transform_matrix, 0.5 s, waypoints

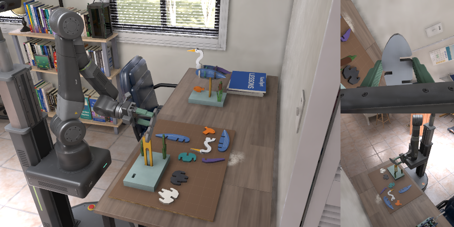R 395 118 267, 99 -1 -12, 11 -34 93, 58. Base. Camera 835 -877 952, -29 81 -52, 95 32 -3
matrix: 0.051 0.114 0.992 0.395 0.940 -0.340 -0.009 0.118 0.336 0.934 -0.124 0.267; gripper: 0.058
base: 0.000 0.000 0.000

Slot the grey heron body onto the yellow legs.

matrix: 0.122 -0.019 0.992 0.371 0.990 -0.068 -0.123 0.112 0.070 0.998 0.010 0.232; gripper: 0.048
